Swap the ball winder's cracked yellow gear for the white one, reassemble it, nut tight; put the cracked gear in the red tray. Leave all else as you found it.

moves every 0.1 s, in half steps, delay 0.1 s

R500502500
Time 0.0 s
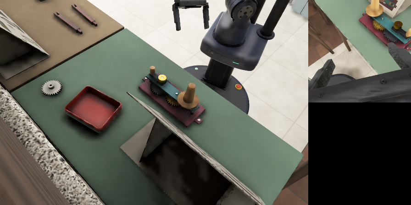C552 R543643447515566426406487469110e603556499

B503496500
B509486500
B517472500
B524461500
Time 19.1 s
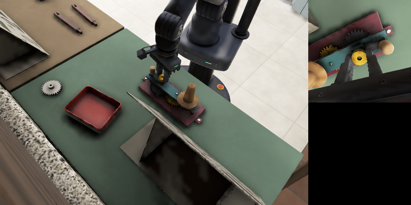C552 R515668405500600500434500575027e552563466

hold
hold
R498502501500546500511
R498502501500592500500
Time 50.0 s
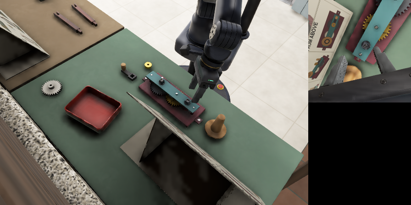C552 R539659382479597487502514599055e564562463

R474510526501536487500
R474510526503536486500
R474512526504536488500
R475512528502536489500
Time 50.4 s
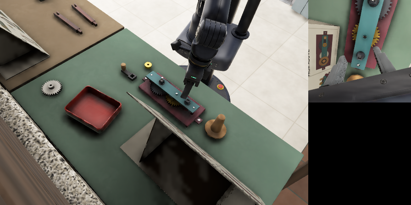C552 R533661387486599494531510595055e561563463

R475512528502536489500
R474512526502536489500
R474514523501534487500
R479516523502532489500
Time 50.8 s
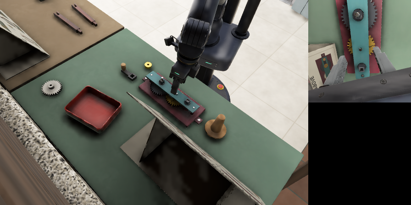C552 R528663393494600498556505583055e558563463

R485516517502526492500
R490514511501518494500
R494510506501510497500
hold
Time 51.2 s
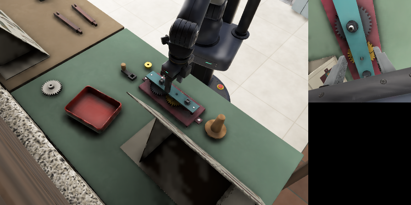C552 R525666396500600500569501572055e555564462

R500502500500502500500
hold
hold
R500520500
R498538501
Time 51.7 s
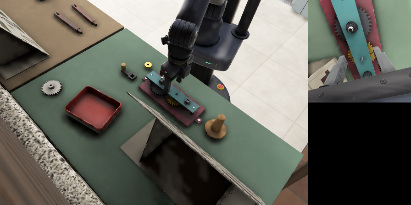C552 R525666396500600500571500571055e554564462

R498540501
R500530500
R501518502
hold
